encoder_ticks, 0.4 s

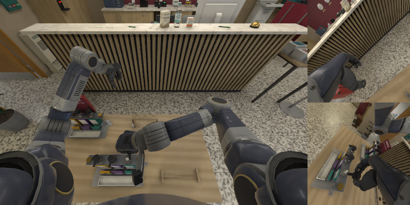R joints 7 65 -90 124 47 -74 38, 220 108 229, -1 0 -100, 21 98 0, 21, tips 15 28 124, 25 64 125, 6 64 125, -10 42 56, -22 42 51. L joints 40 63 -51 92 45 -90 17, 578 220 314, 0 0 -100, -99 17 0, 48, tips 15 -15 124, 24 -78 126, 7 -78 126, -10 -40 66, -21 -39 59. Torso joints 645. Base. Head 0 52. Camera 109 1 719, 61 0 -79, 0 -100 0
2123,2791,1024,3460,2583,1209,2478,21,15,28,124,25,64,125,6,64,125,-10,42,56,-22,42,51,2506,2770,1472,3092,2561,1019,2247,48,15,-15,124,24,-78,126,7,-78,126,-10,-40,66,-21,-39,59,645,0,0,2048,2049,2639

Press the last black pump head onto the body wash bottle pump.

2014,2742,991,3443,2438,1138,2644,6,18,54,115,22,49,120,6,51,120,-11,42,56,-21,41,51,2505,2770,1471,3092,2561,1020,2247,48,15,-15,124,24,-79,126,7,-78,126,-10,-41,65,-21,-39,59,645,0,0,2048,2049,2639
